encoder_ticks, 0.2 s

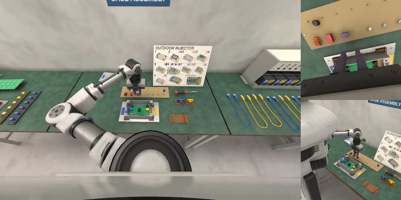R joints -68 82 89 113 -83 -94 -43, 688 91 76, 0 0 -100, -2 -100 0, 24. Torso joints 649. Base. Head 0 55. Camera 242 0 630, 57 0 -82, 0 -100 0
1275,2982,3065,3330,1105,983,1555,24,649,0,0,2048,2048,2674

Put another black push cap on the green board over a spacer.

1296,2983,3067,3221,1113,1001,1641,24,649,0,0,2048,2048,2673
